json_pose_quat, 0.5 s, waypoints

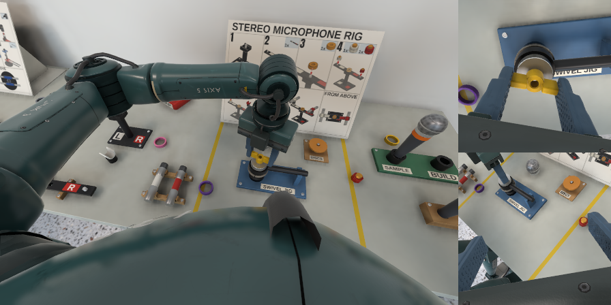R 301 -294 286, 45 63 -64, 79 -61 -5, 110. L 400 8 98, 0 0 -100, -29 -96 0, 47. Base. Head 13 53. Camera 102 17 494, 59 14 -80, 23 -97 0
{"right": {"position": [0.301, -0.294, 0.286], "rotation": [0.207, -0.817, -0.390, -0.372], "gripper": 0.110}, "left": {"position": [0.400, 0.008, 0.098], "rotation": [0.002, -0.990, 0.144, 0.001], "gripper": 0.047}, "base": [0.000, 0.000, 0.000], "head": [0.232, 0.923]}

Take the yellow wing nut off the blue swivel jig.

{"left": {"position": [0.400, 0.008, 0.101], "rotation": [0.003, -0.949, -0.315, -0.001], "gripper": 0.037}, "head": [0.230, 0.922]}
